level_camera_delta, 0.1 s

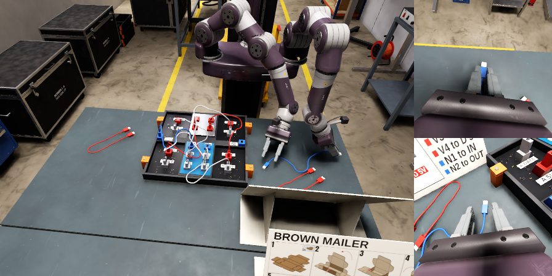R 263 797 724, -36 64 -68, -88 1 47, 41. L 535 784 746, 61 78 -11, -23 4 -97, 14. Base. Camera 837, 0 69 72, 100 0 0

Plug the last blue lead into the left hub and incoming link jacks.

R500498501500502500500 L499500501500500500486 B500500500
